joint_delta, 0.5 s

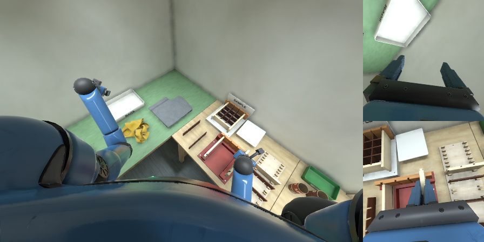R joints 3 -30 134 -23 -71 -145, 359 -313 152, 51 -39 -76, -61 -79 0, 11. L joints 40 23 114 0 -89 -48, 530 589 351, 57 48 -67, -5 83 55, 94. Torso joints 818. Base. Camera 97 13 861, 51 10 -85, 19 -98 0

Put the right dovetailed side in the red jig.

R507497489509516495489 B500500500
